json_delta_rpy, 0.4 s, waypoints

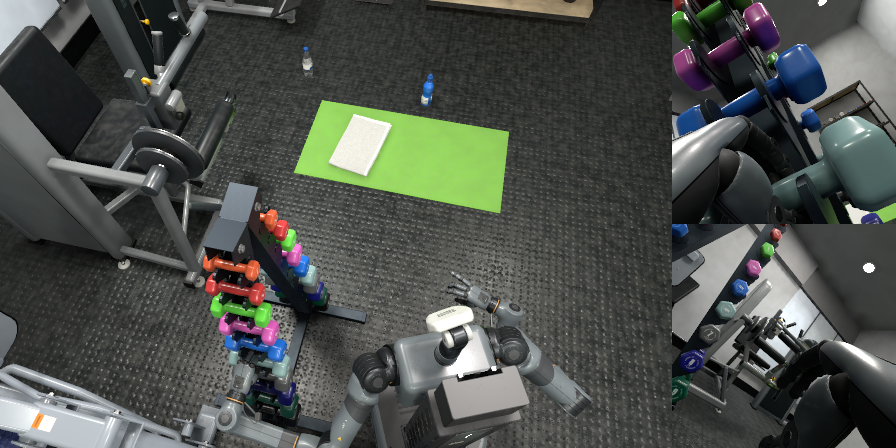R 350 -184 487, 52 58 -63, 41 48 78, 52, tips 17 12 123, 27 81 125, 6 81 124, -22 144 97. L 210 574 623, 69 -46 -56, -56 15 -82, 29, tips 13 -13 124, 24 -57 123, 6 -59 122, -14 -43 56. Base. Camera -271 338 2234, 51 -6 -86, -18 -98 -4

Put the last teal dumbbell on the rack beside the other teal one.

{"right": {"position": {"x": 0.0, "y": -0.1, "z": 0.4}, "thumb": {"thumb_x": -0.1, "thumb_y": 0.0, "thumb_z": 0.0}, "index": {"index_x": 0.3, "index_y": 0.2, "index_z": 0.0}, "middle": {"middle_x": 0.0, "middle_y": -0.8, "middle_z": 0.0}, "ring": {"ring_x": -0.3, "ring_y": 0.3, "ring_z": -0.4}}, "left": {"position": {"x": -0.3, "y": 0.0, "z": -0.5}, "rotation": {"roll": 0.0, "pitch": 0.3, "yaw": 0.0}, "grip": 0.57, "thumb": {"thumb_x": 4.4, "thumb_y": 3.9, "thumb_z": -0.7}, "index": {"index_x": 2.3, "index_y": -22.4, "index_z": 1.3}, "middle": {"middle_x": 0.0, "middle_y": -21.2, "middle_z": 2.3}, "ring": {"ring_x": 0.2, "ring_y": 2.0, "ring_z": 8.2}}}
